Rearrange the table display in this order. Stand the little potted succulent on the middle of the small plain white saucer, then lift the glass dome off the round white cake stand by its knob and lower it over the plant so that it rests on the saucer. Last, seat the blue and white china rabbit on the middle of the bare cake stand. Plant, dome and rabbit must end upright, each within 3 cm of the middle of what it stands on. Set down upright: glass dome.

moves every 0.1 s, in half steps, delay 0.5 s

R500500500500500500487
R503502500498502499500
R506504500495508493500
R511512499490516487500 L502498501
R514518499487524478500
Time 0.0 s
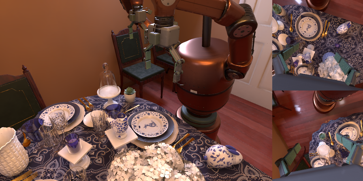C533 R502581526500600500562500422138e499556602 L522576398500600500562500422138e601537429

R518526497484530473500 L502498501
R519528496482534469500
R521530494482536466500
R521532491483536465500
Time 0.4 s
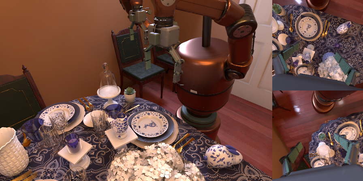C533 R502581525502600498560498420125e499556603 L522576398500600500562500422138e601537429

R521532491484536463500
R520532488484536460500
R520532486484536460500
R519534484485536459500
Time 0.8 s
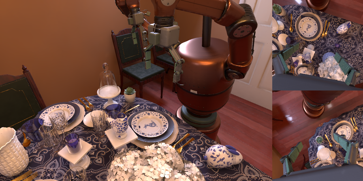C533 R505586525516598487544482412125e498562608 L522576398500600500562500422138e601537429

R518534481485534459500
R520534480485534459500
R518536476485532459500
R516536475486532457500
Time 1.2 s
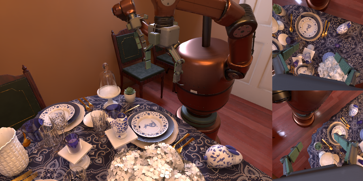C533 R509592523535589471515464408125e499572619 L522576398500600500562500422138e601537429

R515538470488530456500
R513538466488530456500
R511540459488530456500
R510540454488530456500
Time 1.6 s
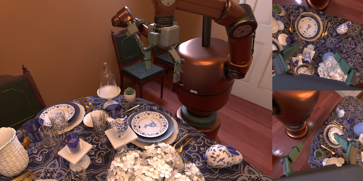C533 R512598520546578458489457410125e501578625 L522576398500600500562500422138e601537429

R508542447488530456500
R506544440488530456500
R503546432491530455500
R501546422493530455500
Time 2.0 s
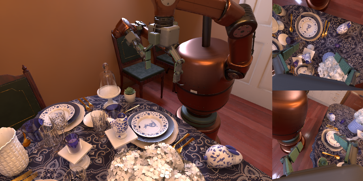C533 R514604514556561443463458418125e505585631 L522576398500600500562500422138e601537429

R496548412501532456500
R491548406506532455500
R489548402512532458500
R485546401518532460500
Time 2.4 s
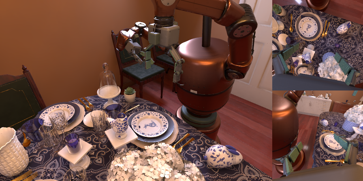C533 R515611505558541430439466429125e506588634 L522576398500600500562500422138e601537429

R483542402524532463500
R481538405527532465500
R480534409530532468500
R479530417533532470500
